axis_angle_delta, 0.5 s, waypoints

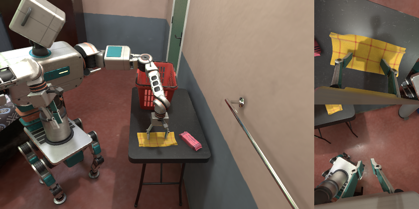R 424 -120 269, 18 10 -98, 69 -72 6, 30. L 662 351 15, 0 0 -100, -66 -75 0, 100. Camera 1175 -363 896, -49 65 -58, 75 65 9

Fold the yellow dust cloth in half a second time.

right position: 0.0 0.0 0.0
left position: 0.0 0.0 -0.7; rotation: 0.51 0.86 0.07 0.2; gripper: 10.0
